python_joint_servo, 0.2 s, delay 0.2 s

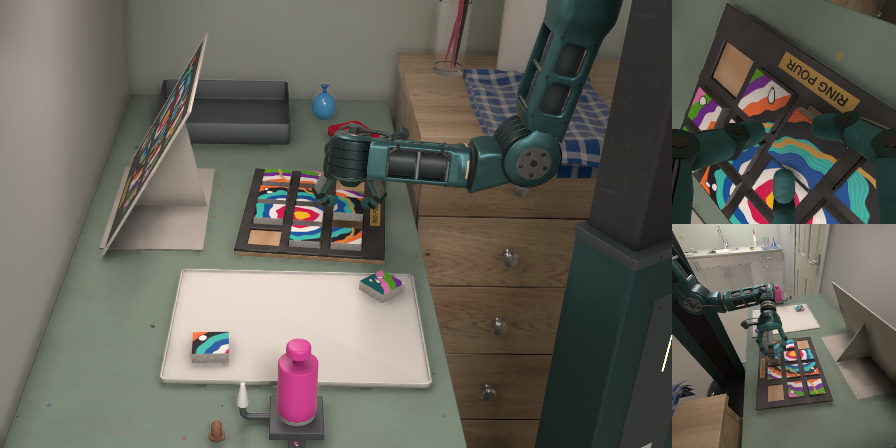R joints -61 3 91 -73 -98 -92, 385 171 67, 44 -32 -84, -68 50 -54, 45, tips 0 -26 151, 29 17 152, -29 17 152. Torso joints 780. Base. Camera -825 1038 850, 71 -50 -50, -55 -83 5
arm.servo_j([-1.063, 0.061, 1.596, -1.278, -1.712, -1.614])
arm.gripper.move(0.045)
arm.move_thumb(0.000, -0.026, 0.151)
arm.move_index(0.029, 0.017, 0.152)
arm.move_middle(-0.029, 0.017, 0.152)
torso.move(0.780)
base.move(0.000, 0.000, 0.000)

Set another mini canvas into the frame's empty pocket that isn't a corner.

arm.servo_j([-1.050, 0.061, 1.581, -1.253, -1.696, -1.598])
arm.gripper.move(0.030)
arm.move_thumb(0.000, -0.025, 0.151)
arm.move_index(0.021, 0.012, 0.150)
arm.move_middle(-0.021, 0.012, 0.150)
